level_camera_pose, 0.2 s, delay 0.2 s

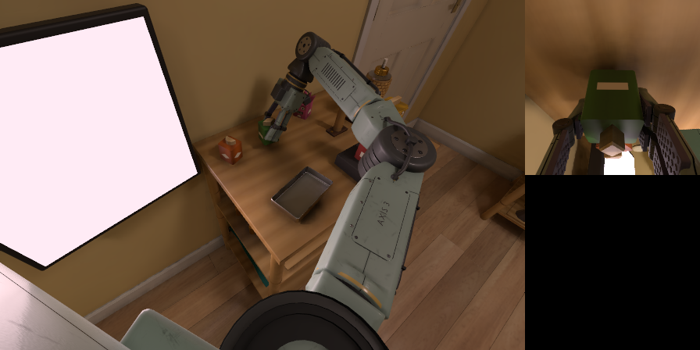R 19 447 574, -46 86 -22, 43 0 -90, 49. Base. Camera 506, 0 75 66, 100 0 0
R505612394454586478543500410049 B500500500

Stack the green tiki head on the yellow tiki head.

R511599392449586502496500400040
